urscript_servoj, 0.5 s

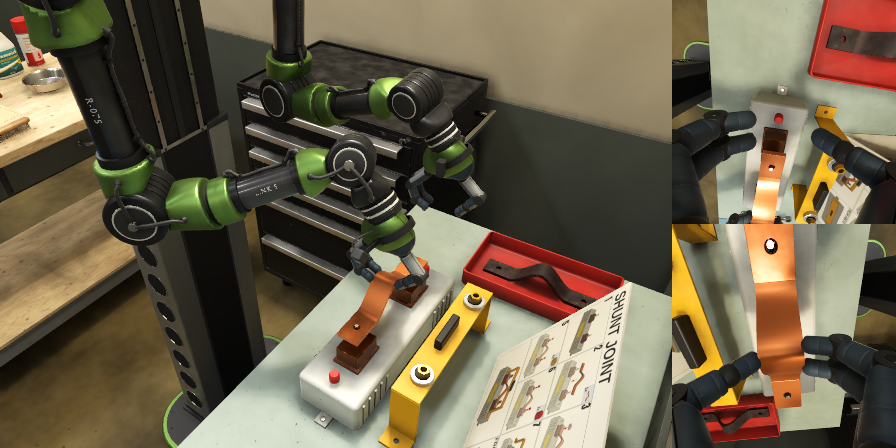R joints -37 -4 113 -22 -77 -144, 426 -12 1031, -2 1 -100, -100 0 2, 34, tips 0 -28 129, 12 23 131, -12 23 130. L joints -7 -14 126 -9 -73 -168, 429 192 1058, 0 0 -100, 100 9 0, 48, tips 0 33 130, 12 -32 131, -12 -32 131. Torso joints 816. Base. Camera 755 -584 1683, -47 63 -62, 81 58 -2
servoj([-0.6376, -0.0723, 1.9717, -0.3878, -1.3414, -2.5210]) # right
rq_move(186) # right
set_thumb([0.000, -0.028, 0.129]) # right
set_index([0.012, 0.023, 0.131]) # right
set_middle([-0.012, 0.023, 0.130]) # right
servoj([-0.1287, -0.2419, 2.2061, -0.1488, -1.2758, -2.9267]) # left
rq_move(158) # left
set_thumb([0.000, 0.033, 0.130]) # left
set_index([0.012, -0.032, 0.131]) # left
set_middle([-0.012, -0.032, 0.131]) # left
set_torso([0.816])
set_base([0.000, 0.000, 0.0000])

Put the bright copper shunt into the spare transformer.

servoj([-0.6402, -0.0791, 1.9421, -0.3932, -1.3080, -2.5037]) # right
rq_move(216) # right
set_thumb([0.000, -0.015, 0.123]) # right
set_index([0.012, 0.012, 0.126]) # right
set_middle([-0.012, 0.013, 0.126]) # right
servoj([-0.1288, -0.2427, 2.2064, -0.1489, -1.2751, -2.9265]) # left
rq_move(157) # left
